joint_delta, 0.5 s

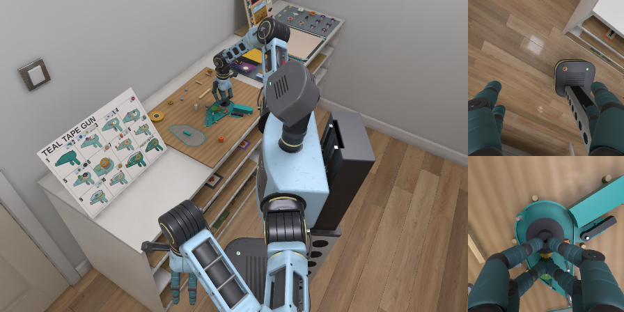R joints -1 129 -54 99 -41 44 12, 269 -605 64, 0 0 -100, -70 71 0, 5, tips 18 -12 130, 19 10 130, -19 5 130, -19 -6 130. L joints 168 85 -131 127 -62 115 -44, 302 329 297, 0 0 -100, 0 -100 0, 112, tips 19 66 131, 19 -66 131, -19 -66 131, -19 66 131. Torso joints 648. Base. Camera 227 640 1064, -2 -66 -75, -100 -3 6

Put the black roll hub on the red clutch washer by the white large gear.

R479489506495502483500495t500507497i500487494m500486493r500514493 L500498500498501500499500 T499 B500500500
